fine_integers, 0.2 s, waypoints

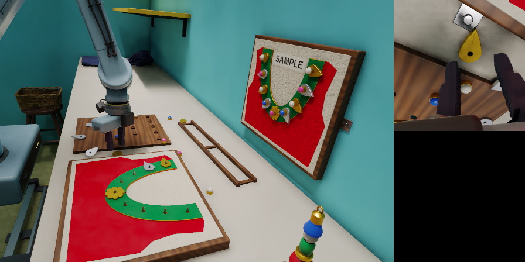R 424 -14 37, 1 -6 -100, -76 -65 3, 34. Base. Camera 371 -696 385, 36 84 -41, 93 -36 8
42413,-1376,3724,28076,-12891,546,3364,0,0,0

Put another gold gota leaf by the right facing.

42600,-1314,3022,28112,-12921,943,3364,0,0,0
